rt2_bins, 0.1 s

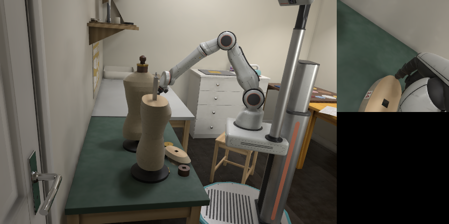R 700 12 55, -1 0 -100, 96 27 -1, 97, tips 22 -14 176, 22 146 177, 9 62 105, -14 57 94, -31 56 85. Base. Camera 280 1464 608, 17 -93 -32, -97 -21 8

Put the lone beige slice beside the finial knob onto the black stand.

0 128 128 128 128 128 128 74 128 128 128 128 128 128 128 128 128 128 128 128 128 128 128 128 128 128
